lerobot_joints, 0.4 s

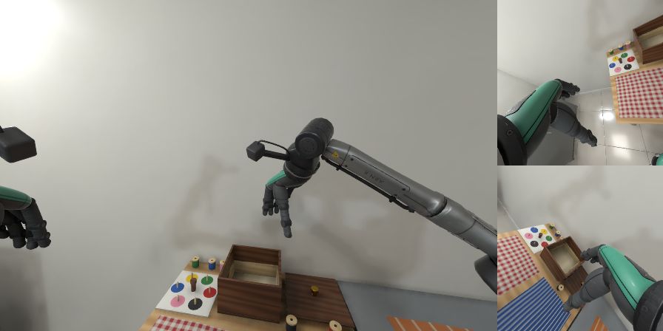R joints 104 53 -65 103 -107 95 -135, 531 -208 382, 0 0 -100, 100 0 0, 96, tips 15 -12 123, 21 106 124, 4 106 125, -13 107 122, -28 104 102. L joints 92 59 -46 115 75 -105 47, 464 230 389, 0 0 -100, -100 0 0, 96, tips 15 12 123, 21 -106 124, 4 -106 125, -13 -107 122, -28 -104 102. Torso joints 254. Base. Head -16 1. Camera 142 -25 568, 95 -27 -13, -27 -96 3
{"right_j1.pos": 104.1, "right_j2.pos": 52.5, "right_j3.pos": -64.8, "right_j4.pos": 102.6, "right_j5.pos": -106.8, "right_j6.pos": 94.7, "right_j7.pos": -134.6, "right_grip.pos": 100, "right_thumb_x.pos": 14.9, "right_thumb_y.pos": -12.0, "right_thumb_z.pos": 123.1, "right_index_x.pos": 21.1, "right_index_y.pos": 105.6, "right_index_z.pos": 124.2, "right_middle_x.pos": 3.9, "right_middle_y.pos": 106.3, "right_middle_z.pos": 125.3, "right_ring_x.pos": -12.6, "right_ring_y.pos": 106.7, "right_ring_z.pos": 121.6, "right_little_x.pos": -28.1, "right_little_y.pos": 104.4, "right_little_z.pos": 102.2, "left_j1.pos": 92.3, "left_j2.pos": 58.6, "left_j3.pos": -46.3, "left_j4.pos": 115.4, "left_j5.pos": 74.5, "left_j6.pos": -104.5, "left_j7.pos": 47.0, "left_grip.pos": 100, "left_thumb_x.pos": 15.0, "left_thumb_y.pos": 12.0, "left_thumb_z.pos": 123.1, "left_index_x.pos": 21.1, "left_index_y.pos": -105.7, "left_index_z.pos": 124.2, "left_middle_x.pos": 4.0, "left_middle_y.pos": -106.2, "left_middle_z.pos": 125.3, "left_ring_x.pos": -12.5, "left_ring_y.pos": -106.9, "left_ring_z.pos": 121.5, "left_little_x.pos": -28.1, "left_little_y.pos": -104.4, "left_little_z.pos": 102.2, "t1.pos": 254.1, "forward.pos": 0.0, "left.pos": 0.0, "turn_left.pos": 0.0, "pan.pos": -15.8, "tilt.pos": 1.4}

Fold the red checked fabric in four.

{"right_j1.pos": 104.3, "right_j2.pos": 52.2, "right_j3.pos": -64.8, "right_j4.pos": 102.4, "right_j5.pos": -106.8, "right_j6.pos": 94.8, "right_j7.pos": -134.5, "right_grip.pos": 100, "right_thumb_x.pos": 14.9, "right_thumb_y.pos": -12.0, "right_thumb_z.pos": 123.1, "right_index_x.pos": 21.1, "right_index_y.pos": 105.6, "right_index_z.pos": 124.3, "right_middle_x.pos": 3.9, "right_middle_y.pos": 106.3, "right_middle_z.pos": 125.3, "right_ring_x.pos": -12.6, "right_ring_y.pos": 106.7, "right_ring_z.pos": 121.6, "right_little_x.pos": -28.2, "right_little_y.pos": 104.3, "right_little_z.pos": 102.2, "left_j1.pos": 92.3, "left_j2.pos": 58.7, "left_j3.pos": -46.2, "left_j4.pos": 115.3, "left_j5.pos": 74.6, "left_j6.pos": -104.4, "left_j7.pos": 46.8, "left_grip.pos": 100, "left_thumb_x.pos": 15.0, "left_thumb_y.pos": 12.0, "left_thumb_z.pos": 123.1, "left_index_x.pos": 21.1, "left_index_y.pos": -105.7, "left_index_z.pos": 124.2, "left_middle_x.pos": 4.0, "left_middle_y.pos": -106.2, "left_middle_z.pos": 125.3, "left_ring_x.pos": -12.5, "left_ring_y.pos": -106.9, "left_ring_z.pos": 121.5, "left_little_x.pos": -28.1, "left_little_y.pos": -104.4, "left_little_z.pos": 102.2, "t1.pos": 254.1, "forward.pos": 2.0, "left.pos": 25.6, "turn_left.pos": -6.5, "pan.pos": -15.8, "tilt.pos": 1.4}
